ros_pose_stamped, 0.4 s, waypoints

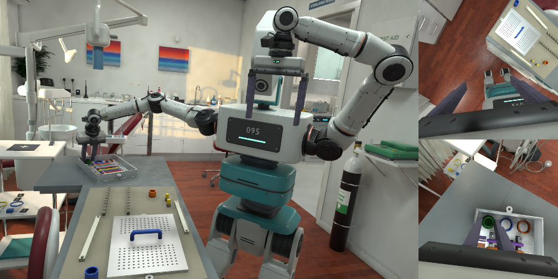R 160 -859 28, -13 -35 -93, -94 35 0, 35. L 287 103 400, 0 0 -100, 0 -100 0, 128. Base. Camera 1075 347 497, -85 -48 -21, -50 86 9
right_pose: {position: {x: 0.1598, y: -0.8594, z: 0.0282}, orientation: {x: 0.560, y: -0.806, z: 0.110, w: 0.156}}
right_gripper: {position: 0.0347}
left_pose: {position: {x: 0.2869, y: 0.1033, z: 0.3998}, orientation: {x: 1.000, y: 0.000, z: 0.000, w: 0.000}}
left_gripper: {position: 0.1280}
base: {forward: 0.0000, left: 0.0000, turn_left: 0.000}

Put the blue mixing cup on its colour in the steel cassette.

right_pose: {position: {x: 0.1653, y: -0.8519, z: 0.0630}, orientation: {x: 0.567, y: -0.801, z: 0.111, w: 0.154}}
